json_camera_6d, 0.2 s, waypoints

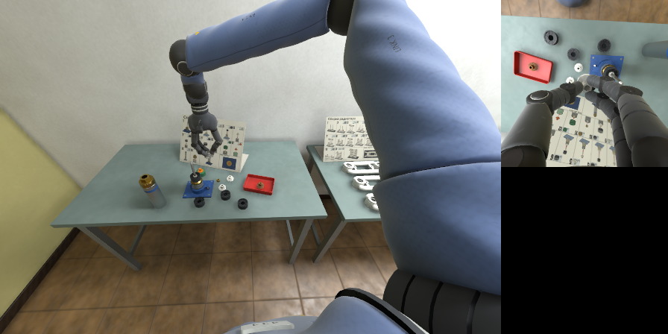R -185 -73 738, 1 76 65, -100 2 -1, 3, tips 0 -14 177, 15 13 178, -15 12 178. Base. Head -16 41. Camera 706, 0 -75 -66
{"arm": {"position": [-0.185, -0.073, 0.738], "rotation": [0.021, 0.654, -0.756, -1.000, 0.019, -0.011], "gripper": 0.003, "thumb": [0.000, -0.014, 0.177], "index": [0.015, 0.013, 0.178], "middle": [-0.015, 0.012, 0.178]}, "base": [0.000, 0.000, 0.000], "head": [-0.281, 0.716]}

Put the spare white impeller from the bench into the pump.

{"arm": {"position": [-0.272, -0.069, 0.756], "rotation": [-0.038, 0.657, -0.753, -0.999, -0.022, 0.032], "gripper": 0.000, "thumb": [0.000, -0.007, 0.174], "index": [0.015, 0.007, 0.175], "middle": [-0.015, 0.006, 0.176]}, "base": [0.000, 0.000, 0.000], "head": [-0.278, 0.717]}
